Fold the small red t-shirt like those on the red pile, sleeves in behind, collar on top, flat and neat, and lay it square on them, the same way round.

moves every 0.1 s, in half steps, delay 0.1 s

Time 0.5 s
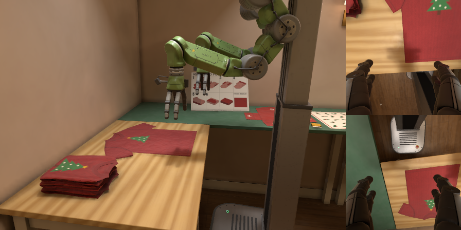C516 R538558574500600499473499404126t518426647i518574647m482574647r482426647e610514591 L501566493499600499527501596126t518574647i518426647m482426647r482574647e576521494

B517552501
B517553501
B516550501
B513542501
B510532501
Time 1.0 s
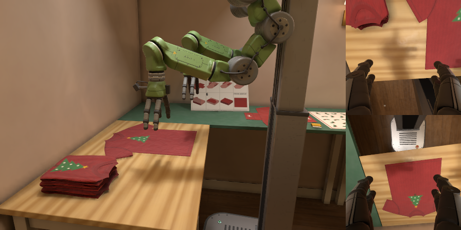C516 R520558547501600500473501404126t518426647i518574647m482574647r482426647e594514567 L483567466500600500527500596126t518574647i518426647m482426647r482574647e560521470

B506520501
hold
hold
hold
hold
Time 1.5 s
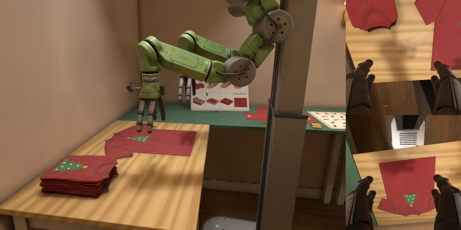C516 R517558542500600500473500404126t518426647i518574647m482574647r482426647e589514559 L480567461500600500527500596126t518574647i518426647m482426647r482574647e556521462

L498500496
hold
hold
hold
hold
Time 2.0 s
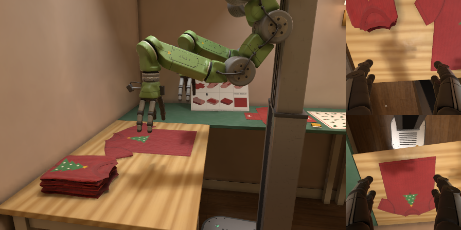C516 R516558541500600500473500404126t518426647i518574647m482574647r482426647e589514559 L480567460500600500527500596126t518574647i518426647m482426647r482574647e555521462

hold
Rt500504500i500496500m500496500r500504500 L502498504500502500500t500496500i500504500m500504500r500496500
Rt500509500i500491500m500491500r500509500 L500498502500504500500t500490500i500510500m500510500r500490500
R500500496t500512500i500488500m500488500r500512500 L498500502500506500500t500488500i500512500m500512500r500488500
Rt500510500i500489500m500489500r500511500 L496500506500508502500t500490500i500511500m500511500r500489500
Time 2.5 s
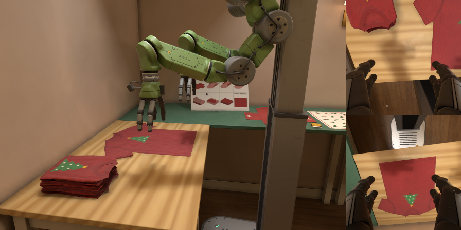C516 R516558542500600500473500404119t518432647i518567647m482567647r482433647e589514559 L480567461500600500529500596119t518567647i518433647m482433647r482567647e555521462

R500500496t500508500i500489500m500489500r500511500 L493500510500510502500t500493500i500511500m500511500r500489500
R502500496t500506500i500489500m500489500r500511500 L493498512500514500500t500494500i500511500m500511500r500489500
R502502496t500505500i500489500m500489500r500511500 L491498513500516500500t500495500i500511500m500511500r500489500
R500502494500498500500t500506500i500489500m500489500r500511500 L489498515500518500500t500494500i500511500m500511500r500489500
R501502492t500507500i500489500m500489500r500511500 L487498517500522500500t500493500i500511500m500511500r500489500
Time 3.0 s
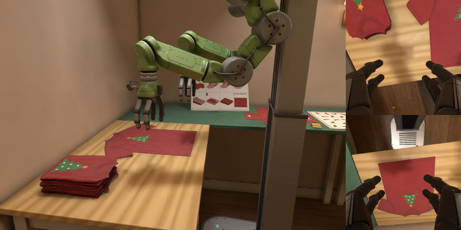C516 R516559541500600500473500404090t518444647i518551647m482551647r482449647e589514559 L478567464500600500540500592091t518556647i518449647m482449647r482551647e553522462

R501502492t500508500i500489500m500489500r500511500 L485498519500526500500t500492500i500511500m500511500r500489500
R501502492t500508500i500489500m500489500r500511500 L485500521500528500500t500492500i500512500m500512500r500488500
R501502490t500509500i500488500m500488500r500512500 L482500523500530500500t500491500i500512500m500512500r500488500
R501502490500498500500t500509500i500495500m500495500r500505500 L482500527500532500500t500491500i500505500m500505500r500495500
R501502490t500508500i500495500m500495500r500505500 L482498527500532500500t500491500i500505500m500505500r500495500
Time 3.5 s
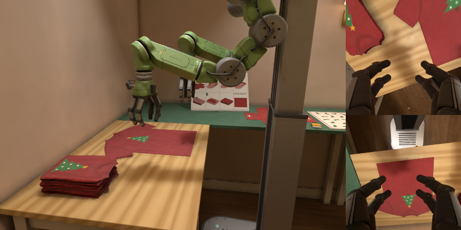C516 R516559538500600500474500403062t518457647i518535647m482535647r482465647e588515559 L473567469500600499562500578062t518544647i518466647m482466647r482534647e548522463

R501502490t500511500 L480498527502532500500t500489500
R503502490t500503499i500492498m500492498r500508498 L480498527502534500500t500497500i500508499m500508499r500492499
R503502490t500511498i500480495m500480495r500520495 L480498527500534502500t500489497i500519495m500519495r500481495
R501502488500498500500t500503500i500499500m500499500r500501500 L480498527500534502500t500497500i500500499m500500499r500500499
R501502488t500509499i500494499m500494499r500506499 L480498527500532500500i500495501m500495501r500505501
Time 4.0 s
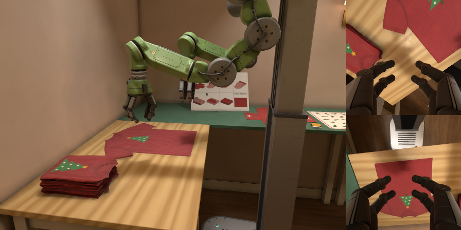C516 R516560535501600500475501403034t518470646i518521644m482521644r482479644e586516559 L466567477500600499585501553034t518529645i518479644m482479644r482521644e540522465

R501502490t500499501i500510502m500510502r500490502e498500500 L480500527500534500500t500502501e473508508
R501502490i500507501m500507501e500496500 L480498527500534500500e473510510
R501502490500498502500 L482498527502534500500
R503502490t500498500 L480498527502532500500
R503502488 L482500527500532500500
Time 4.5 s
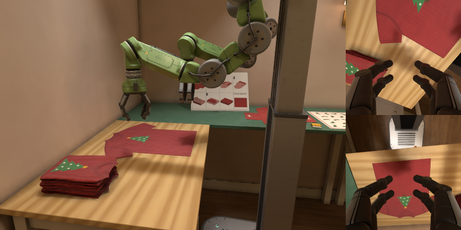C516 R516561532500600501477501403045t518470647i518530646m482530646r482470646e586516559 L460567485500600500597500524046t518531647i518469647m482469647r482531647e533523467

R501502488 L482498527500534502500
R501504490498498500500 L480498525500534502500
R501502490 L480498525500534500500
R501502490 L480498527500532500500
R501502490 L480498527500532500500
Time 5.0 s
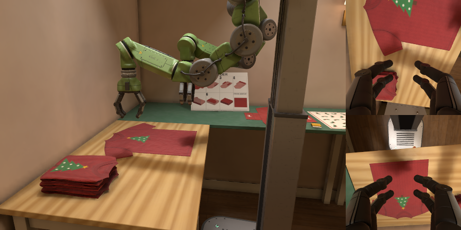C516 R515562530500600500477500403046t518469647i518531646m482531646r482470646e585516559 L455567491500600499600500495046t518531647i518469647m482469647r482531647e528523470

R501502488500498500500 L480498527500534500500
R501502488 L480498527502534500500
R501502488 L482498527502534500500
R503502490 L482498527500532502500
R503504490500498500500 L480498527500532502500
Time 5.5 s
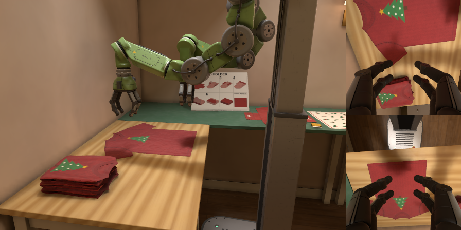C516 R515563527500600500478500402046t518469647i518531646m482531646r482470646e583517559 L449567498500600500594500465046t518531647i518469647m482469647r482531647e521522473

R501504490 L480498527500534500500
R501502488 L480498527500534500500
R501502488 L480498527500534500500
R501502490 L480498527502532502500
R501502490500498500500 L482498525502532502500
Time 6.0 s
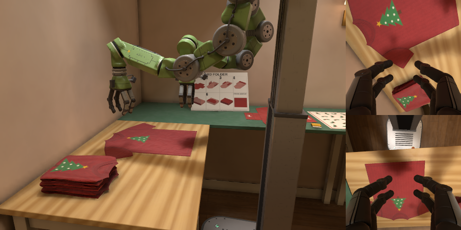C516 R515564524500600500479500402046t518469647i518531646m482531646r482470646e582517558 L443567506500600499578499437046t518531647i518469647m482469647r482531647e514520478

R503502488 L482498525500534500500
R503502488 L480498527500534500500
R501502490 L480498527500534500500
R501502490500498500500 L480498527500532502500
R501502488 L480498527500532502500
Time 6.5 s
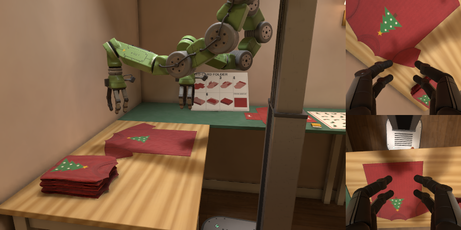C516 R515565521500600500480500402046t518469647i518531646m482531646r482470646e581518557 L437567513500600499555499416046t518531647i518469647m482469647r482531647e508517482

R501502488 L482498527500534500500
R501502490 L482496527502534500500
R501502490500498502500 L480498525502534500500
R501502488 L480498525500532500500
R501502488 L482498525500532502500
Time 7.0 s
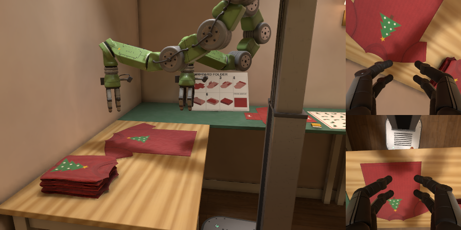C516 R514565518500600500482500402046t518469647i518531646m482531646r482470646e579519557 L431567520500600500526500403046t518531647i518469647m482469647r482531647e502512487

R503502490 L482498525500532502500
R503502492 L484498523500528500500
R501502492500498500500 L487496519500524500500
R501502492 L489498517502522502500
R503502492 L489498515502520502500
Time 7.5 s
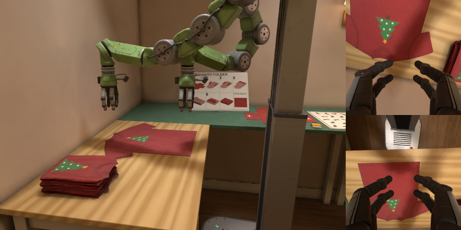C516 R514566516500600501483500402046t518469647i518531646m482531646r482470646e578519556 L427567526500600499500499400046t518531647i518469647m482469647r482531647e496506491

R502500494 L491498511500518500500
R502500494 L491496511500516500500
L495498510500512500500
R500500496 L497498508500508502500
L500498504500506502500
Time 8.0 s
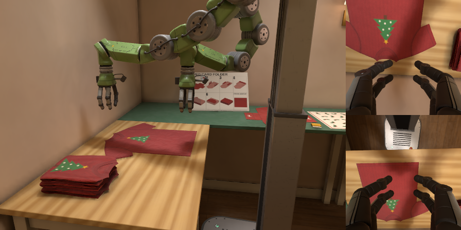C516 R514567514500600500483500402046t518469647i518531646m482531646r482470646e578519556 L424567529500600500485500401046t518531647i518469647m482469647r482531647e493502494

L500498502
hold
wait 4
R504500498 L504496498
hold
L504498498
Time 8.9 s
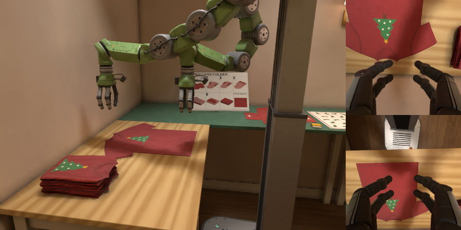C516 R514567514500600500483500402046t518469647i518531646m482531646r482470646e578520555 L423567530500600499483499401046t518531647i518469647m482469647r482531647e492502494

R502498500
hold
R502500500e498502498 Le498494500
R502506500e498506498 L502504498e498500500
R502516500e498518500 L504516498e498516500
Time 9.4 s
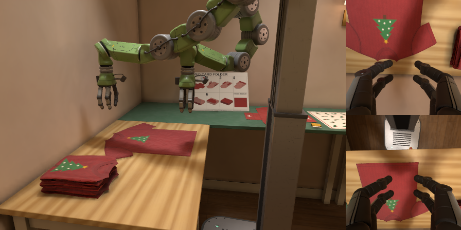C516 R514567514500600500483500402046t518469647i518531646m482531646r482470646e578520555 L423567530499600500483499401046t518531647i518469647m482469647r482531647e493502494

R502530498e498532498 L504530498e498532500
R502540498e498544498 L502540500e496542502
R502550500e498552500 L502548500e496546502
R502558500e500554500 L502556500e496546500
R502558500e498552500 L502556500e496546500
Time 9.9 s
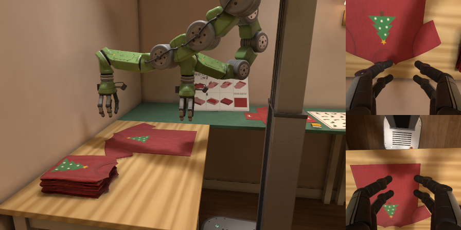C516 R514578514500600500483500402046t518469647i518531646m482531646r482470646e578529555 L424578530500600499483499401046t518531647i518469647m482469647r482531647e493511494

R502548498e498548500 L502548498e498544500
R502542498e498544500 L504542498e498542500
R502540500e498540500 L502540498e498540500
R502542500e498542500 L502540500e496540500
R502542500e498544500 L502540500e496540500
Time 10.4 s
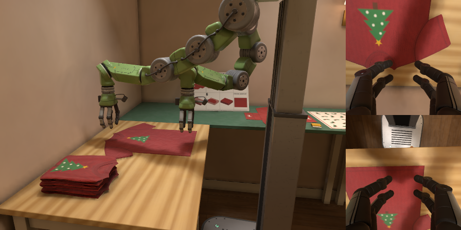C516 R514591514500600500483500402046t518469647i518531646m482531646r482470646e578542556 L424591530499600500483499401046t518531647i518469647m482469647r482531647e493523494

R502542500e498544500 L504542500e498540500
R502538500e498540500 L504538498e498540500
R502538500e498540498 L502536498e498538500
R502540500e498540498 L502538500e496538500
R502536498e498540498 L502536500e498540500
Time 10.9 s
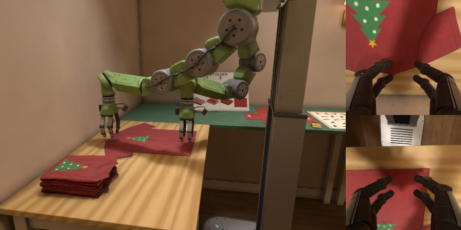C516 R514602514500600500483500402046t518469647i518531646m482531646r482470646e578553556 L424602530499600500483499401046t518531647i518469647m482469647r482531647e493534494

R502524498e496534498 L502524500e498536500
R502512500 L502510498e498520500
hold
hold
hold
